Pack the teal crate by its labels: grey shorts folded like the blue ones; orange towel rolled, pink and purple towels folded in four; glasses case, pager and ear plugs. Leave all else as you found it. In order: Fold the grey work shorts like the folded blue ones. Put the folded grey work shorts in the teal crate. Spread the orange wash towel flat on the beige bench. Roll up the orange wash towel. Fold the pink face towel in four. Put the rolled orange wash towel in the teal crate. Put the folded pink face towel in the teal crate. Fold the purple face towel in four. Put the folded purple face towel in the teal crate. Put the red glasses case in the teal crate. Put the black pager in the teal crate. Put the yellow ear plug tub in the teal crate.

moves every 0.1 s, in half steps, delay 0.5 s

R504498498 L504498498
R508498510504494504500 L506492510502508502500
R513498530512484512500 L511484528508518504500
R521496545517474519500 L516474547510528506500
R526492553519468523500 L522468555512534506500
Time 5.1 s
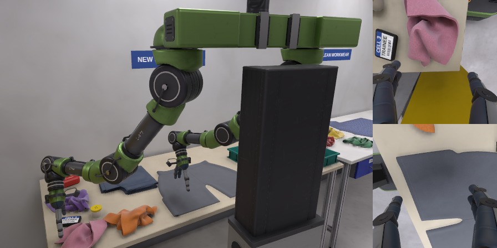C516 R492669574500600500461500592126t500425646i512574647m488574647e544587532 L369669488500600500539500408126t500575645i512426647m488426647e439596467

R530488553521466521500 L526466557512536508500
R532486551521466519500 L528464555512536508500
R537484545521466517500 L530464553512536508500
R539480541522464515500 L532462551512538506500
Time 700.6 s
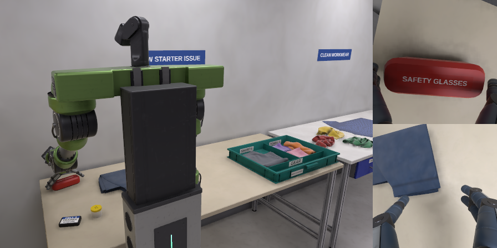C516 R455662611479591535591505541103t500439646i512559647m488560647e499651523 L316694618485597516573500569126t500603626i512398629m488397628e361617529

Li500498499
Lt500494504i500498499m500505504
Lt500496503i500502502
Lt500498502i500504503
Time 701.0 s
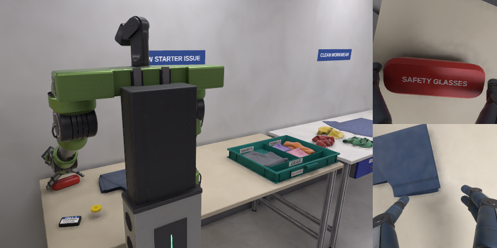C516 R455662611479591535591505541103t500439646i512559647m488560647e499651523 L316694618485597517573500569126t500603626i512402632m488396628e361617529

hold
hold
hold
Lt500496503i500501501
hold
hold
Li500503502
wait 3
L502498496
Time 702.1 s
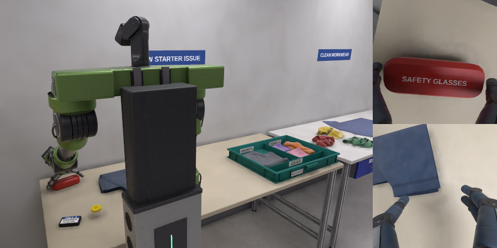C516 R455662611479591535591505541103t500439646i512559647m488560647e499652524 L317694618485597517573500569126t500601629i512403632m488398629e361617529

L502494496
hold
Lt500499501
Lt500498502i500504503m500505504
hold
Li500503502m500503502
Lt500497502
hold
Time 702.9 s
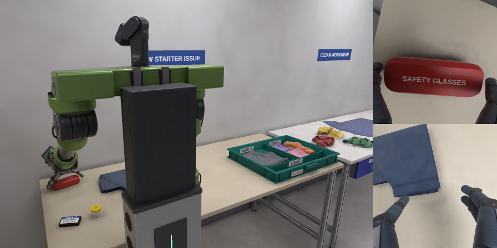C516 R455662611479591535591505541103t500439646i512559647m488560647e499652524 L317694618485597517573500569126t500600629i512404633m488399630e361618528

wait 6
Li500503502
hold
hold
hold
hold
L502494496
L502490496
L502488496t500497502i500504502m500503502
L502486496t500497502
L502486496m500504503
L502486496t500495504i500502501m500505503
Lt500494504i500503502m500505503
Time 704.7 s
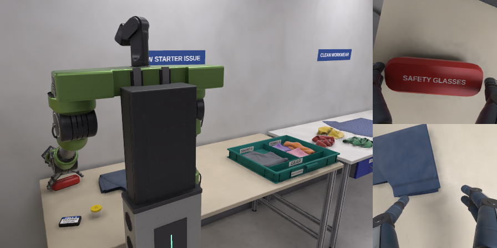C516 R455662611479591535591505541103t500439646i512559647m488560647e499652523 L317693618485597516573500569126t500599630i512406634m488401631e362618528

Lt500494504i500503502m500504503
Lt500492505i500506504m500507504
Lt500493504i500506504m500506503
Lt500492504i500508504m500507503
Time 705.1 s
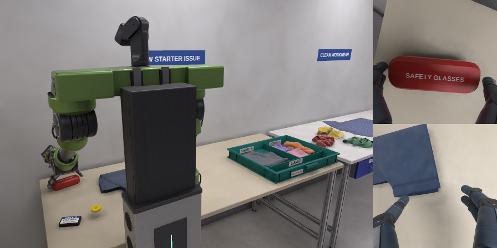C516 R455662611479591535591505541103t500439646i512559647m488560647e499652523 L317692618485597517573500569126t500596631i512409636m488404633e362620527

Lt500492504i500508504m500506503
L504500492500494500500t500491505i500509504m500506503
L511502482500484500500t500490506i500509505m500507504
L519502471500476500500
L523502465502468500500t500488506i500510505m500508504
L523502463500466500500
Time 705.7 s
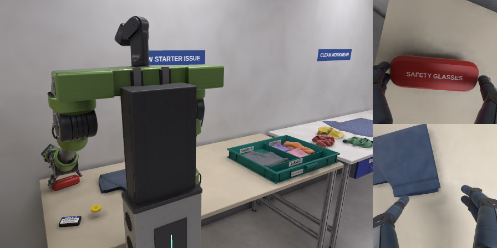C516 R455662611479591535591505541103t500439646i512559647m488560647e499652523 L317691617485597517573500569126t500591635i512412637m488410636e362620527

L523502465500464500500t500487507i500511506m500509505
L523502465500464500500t500486507i500512506m500510505
L523502465500464500500
L523502465500462500500t500485508i500514507m500511506
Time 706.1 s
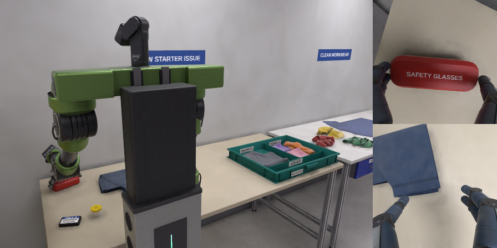C516 R455662611479591535591505541103t500439646i512559647m488560647e499651523 L319691614483597515565500576126t500591635i512412637m488411636e367627522

L523502465500462500500t500484508i500515507m500512506
L521502465500462500500t500483508
L523502465500464500500t500482509i500516508m500513507
L521502465500464500500
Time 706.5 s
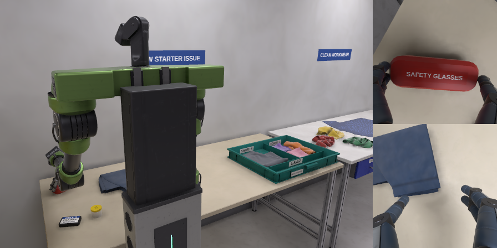C516 R455662611479591535591505541103t500439646i512559647m488560647e499652524 L322691609480597511548500588126t500590635i512412637m488411636e373634515

L521502465500464500500t500480510i500517508m500514507
L521504465500462500500
L523504465500462500500t500478510i500518508m500515507
L523504465500462500500
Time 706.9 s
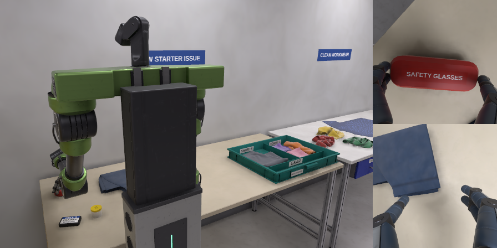C516 R455662611479591535591505541103t500439646i512559647m488560647e499652524 L325691604479597508531499595126t500590635i512412638m488411637e377638511

L521504465500464500500t500476510i500520508m500517508
L517504471500470500500
L513504480500480500500t500475511i500521509m500518509
hold
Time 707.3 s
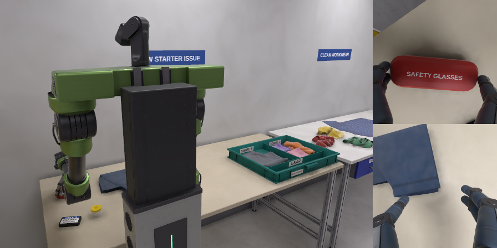C516 R455662611479591535591505541103t500439646i512559647m488560647e499652524 L328691599477597503512499599126t500590636i512412638m488411637e382642506

Lt500474511i500522509m500519509
hold
hold
Lt500481509i500516508m500515507
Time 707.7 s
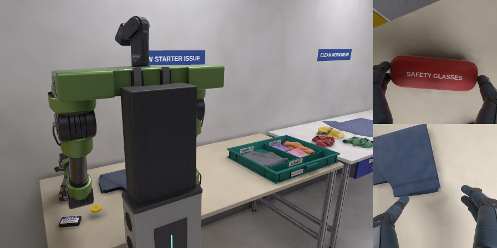C516 R455662611479591535591505541103t500439646i512559647m488560647e499652524 L331691594477597499493499600126t500589636i512413638m488412637e386644502

Lt500494504i500505503m500505503
Lt500501499i500499499m500499499
Lt500502498i500498498m500498498
Lt500503498i500497498m500497498
Lt500504498i500496498m500496498
Lt500510494i500488493m500489494
Lt500509493
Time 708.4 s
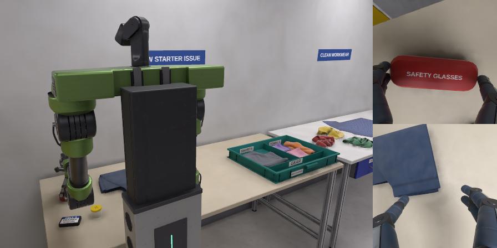C516 R455662611479591535591505541103t500439646i512559647m488560647e499652524 L331691593477597498490499600126t500591635i512412638m488411637e387645501

Lt500506496
hold
L500496498i500499499
L500492498
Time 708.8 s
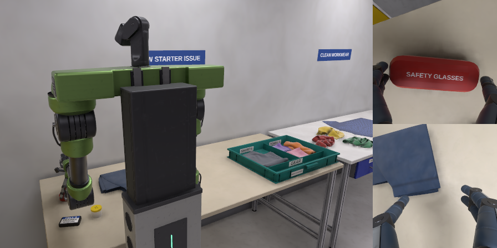C516 R455662611479591535591505541103t500439646i512559647m488560647e499652524 L331691593477597498490499600126t500595632i512407635m488406634e387645501

L500486498
hold
hold
L502496498
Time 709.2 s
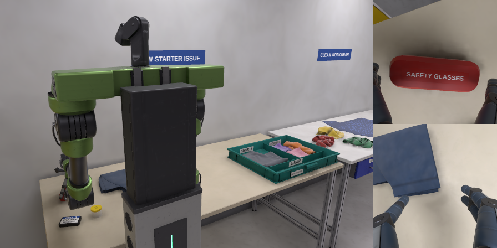C516 R455662611479591535591505541103t500439646i512559647m488560647e499652524 L331691593477597498490499600126t500604627i512398629m488398629e387645501

hold
hold
hold
L500496498
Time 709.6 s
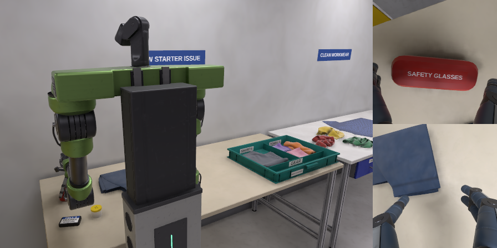C516 R455662611479591535591505541103t500439646i512559647m488560647e499652524 L331690593477597498490499600126t500603627i512398629m488398629e387645501

R502500498 L500492498
Re502490494 L500486498e498488502
Re502480488 L500478498e498478502
R500500498e505470484 L500470498e498468502
Re505462482 L502464498e498462502
Re505456480 L502458498e498456502
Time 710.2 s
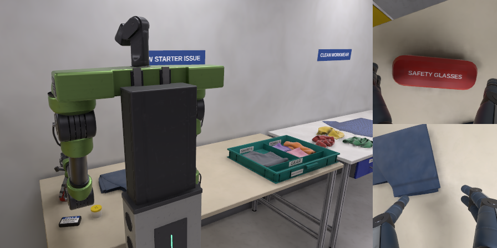C516 R455662611479591535591505541103t500439646i512559647m488560647e499652524 L331689593477597498490499600126t500603627i512398629m488398629e387645501

Re505452480 L502452498e498452502
Re505448480 L500448498e498448502
Re505444480 L500444498e498446502
Re505442482 L500442498e498442502
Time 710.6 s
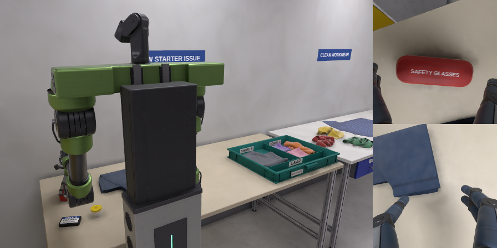C516 R455662611479591535591505541103t500439646i512559647m488560647e499647522 L331685593477597498490499600126t500603627i512398629m488398629e387641501

Re505440482 L500442498e498442502
Re503442484 L500444498e498442502
Re502446488 L502446498e498446502
Re502450490 L502450498e498450502
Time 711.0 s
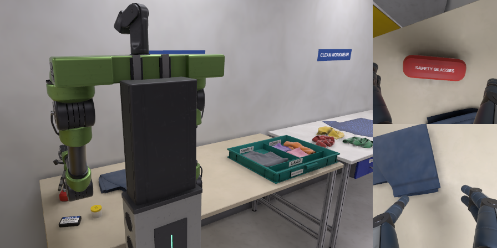C516 R455662611479591535591505541103t500439646i512559647m488560647e500639518 L331677593477597498490499600126t500603627i512398629m488398629e387633501

Re502456492 L502456498e498456502
Re502462494 L500462498e498462502
Re500470496 L500468498e498470502
R502496498 L500476498e498476502
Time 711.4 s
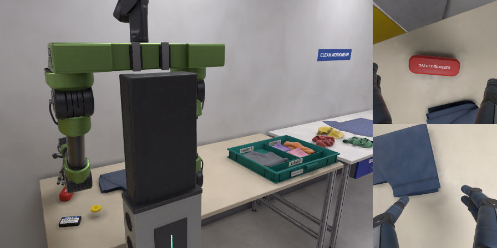C516 R455662611479591535591505541103t500439646i512559647m488560647e501632516 L331669593477597498490499600126t500603627i512398629m488398629e387626501

L500484498
hold
R500498498
hold
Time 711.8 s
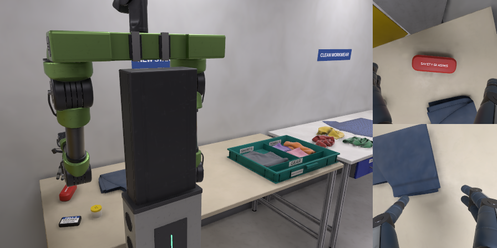C516 R455663611479592535591505541103t500439646i512559647m488560647e501624515 L331662593477597498490499600126t500603627i512398629m488398629e387618501

hold
hold
Lt500498501i500502501m500502501
Lt500491507i500509507m500509507
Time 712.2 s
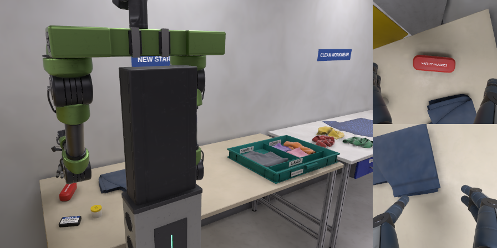C516 R455662611479591535591505541103t500439646i512559647m488560647e501621515 L331660593477597498490499600126t500603627i512398629m488398629e387616501

Lt500482513i500518513m500518513
Lt500477515i500523515m500524515
Lt500480512i500520512m500520512
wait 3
L502498498500502500500t500499500i500502500m500502500
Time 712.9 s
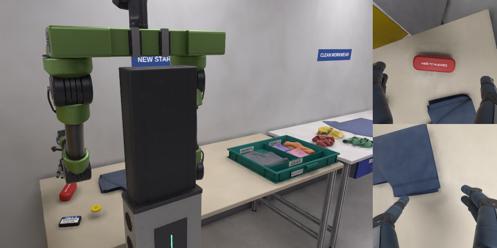C516 R455662611479591535591505541103t500439646i512559647m488560647e501621515 L331660593477597498490499600126t500591636i512409638m488409638e387616501

L502504496500514500500t500497501i500503501m500503501
L502510492500528500500t500492503i500506502m500506502
L500514490500540500500t500497501i500502501m500502501
L500516488502544500500t500490503i500507502m500507502
L500518488502546500500t500501499i500498499m500498499
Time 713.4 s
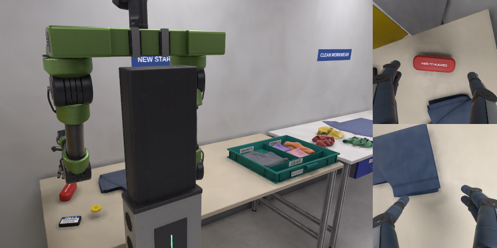C516 R455662611479591535591505541103t500439646i512559647m488560647e501621515 L331660593477597498490499600126t500575646i512426647m488425647e387616501

L500518488502546500500t500495501i500504501m500504501
L502518488500546500500t500504497i500498498m500498498
L502518488500546500500t500501497i500501498m500501498
L502518488500546500500t500501498i500500498m500500498
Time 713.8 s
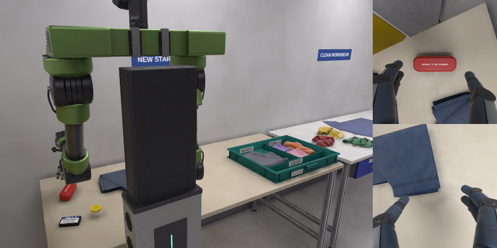C516 R455662611479591535591505541103t500439646i512559647m488560647e501621515 L331662592477597501502500600123t500570647i512430648m488430648e387616499

L500518488500546500500t500498499i500503499m500502499
L500518488500546500500t500494501i500504501m500503501
L500518488500546500500t500487502i500509502m500509502
L500518488500546500500t500498500i500502500m500502500
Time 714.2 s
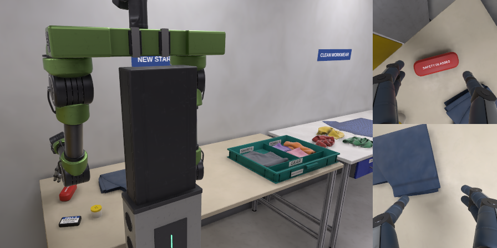C516 R455662611479591535591505541103t500439646i512559647m488560647e501621515 L331665591478597508531499595118t500567647i512432648m488432648e385616497

L500516488500546500500t500493501i500506501m500506501
L502516488500546500500t500504499i500499499m500499499
L500516488500546500500t500497500i500501500m500501500
L500518488500546500500t500489501i500507501m500507501
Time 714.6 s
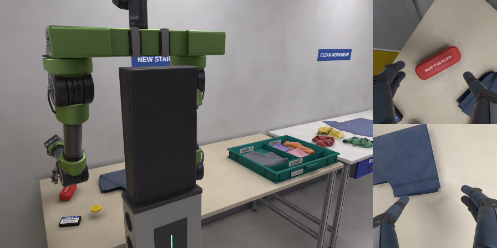C516 R455662611479591535591505541103t500439646i512559647m488560647e501621515 L332668589481597513554500584112t500564646i512435647m488434647e384616497

L500518488500546498500t500501499i500501499m500502499
L500518488500546500500t500501499i500499499m500499499
L502518488500546500500t500496500i500504500m500503500
L502518488500546500500t500501499i500499499m500499499
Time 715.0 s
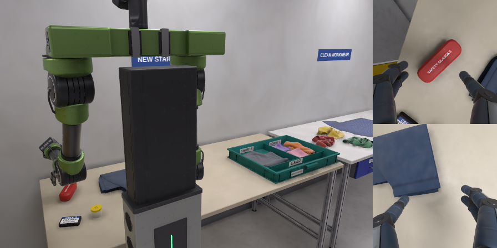C516 R455662611479591535591505541103t500439646i512559647m488560647e501621515 L332671588484597517572500570102t500558647i512440648m488439648e382615498

L500516490500546500500t500494500i500505500m500505500
L500518488500546500500t500504499i500500499m500500499
L500516490500544500500m500501499
L502512490500532500500
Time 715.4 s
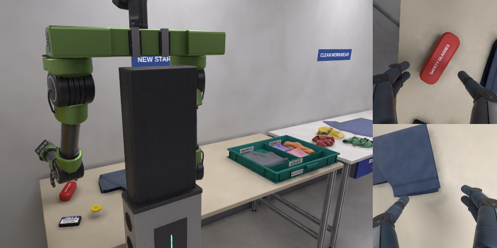C516 R455662611479591535591505541103t500439646i512559647m488560647e501621515 L331674586489597521587500549098t500557646i512442647m488442647e378614500

hold
L502500496
hold
hold
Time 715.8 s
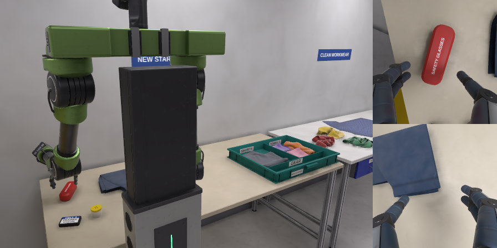C516 R455662611479591535591505541103t500439646i512559647m488560647e501621515 L332677585494597523597500525091t500553646i512445647m488444647e375612503

hold
L500514502t500498500i500502500m500503500
L500528504500502500500t500492501i500506501m500507501
L502540506t500497500i500503500m500503500
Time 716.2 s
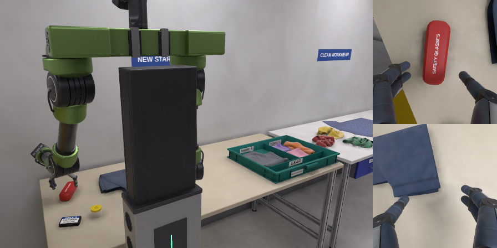C516 R455662611479591535591505541103t500439646i512559647m488560647e501621515 L332679583497597524599500511096t500557646i512444646m488444646e373610505

L502544508t500489500i500509500m500509500
L502544508t500499500i500502500m500501500
L502542508t500492500i500506500m500507500
L500530504t500503500i500499500m500498500
hold
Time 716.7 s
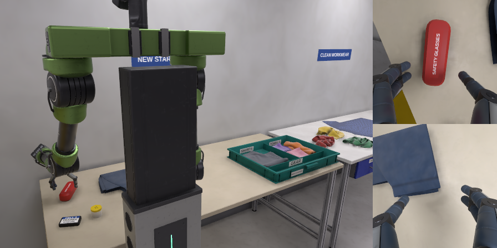C516 R455662611479591535591505541103t500439646i512559647m488560647e501621515 L332681584498597524599500511091t500555646i512446647m488447646e372609505

hold
Lt500496499i500504500m500505500
Lt500496499m500505500
Lt500496500i500505500m500505500
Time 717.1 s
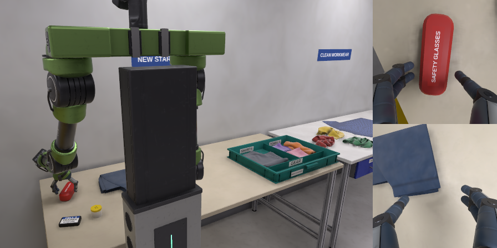C516 R455662611479591535591505541103t500439646i512559647m488560647e501621515 L332688586498597524600500510079t500548646i512452647m488452647e370607509

Lt500495500i500505500m500505500
Lt500495500i500505500m500505500
Lt500495500i500505500m500505500
Lt500495500i500505500m500505500
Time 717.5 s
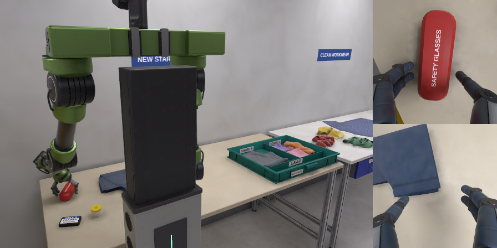C516 R455662611479591535591505541103t500439646i512559647m488560647e501621515 L332690586498597524600500510081t500550646i512452647m488452646e369606510

Lt500495500i500505500m500505500
Lt500495500i500505500m500505500
Lt500495500i500505500m500505500
Lt500495500i500505500m500505500
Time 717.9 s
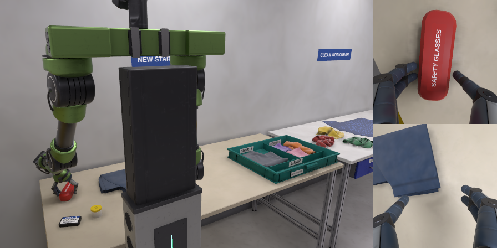C516 R455662611479591535591505541103t500439646i512559647m488560647e501621515 L332690586498597524600500510067t500543645i512459647m488459646e369606510

Lt500495499i500504499
Lt500485497i500511498m500511498
Lt500475493i500519496m500519496
Lt500473492i500521495m500521495
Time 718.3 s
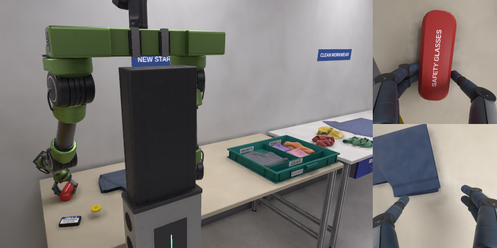C516 R455662611479591535591505541103t500439646i512559647m488560647e501621515 L332690586498597524600500510056t500537645i512464647m488464647e369606510

Lt500472491i500523494m500523494
Lt500473492
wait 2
L502484500
L502470500
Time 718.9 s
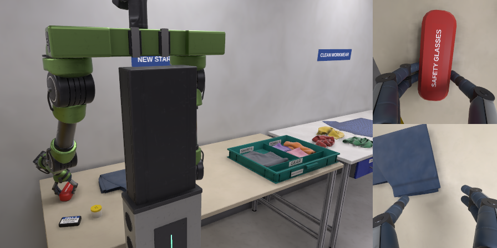C516 R455662611479591535591505541103t500439646i512559647m488560647e501621515 L332690586498597524600500510052t500534645i512465647m488465647e369606510

L502460500
L502458498
L502468498
hold
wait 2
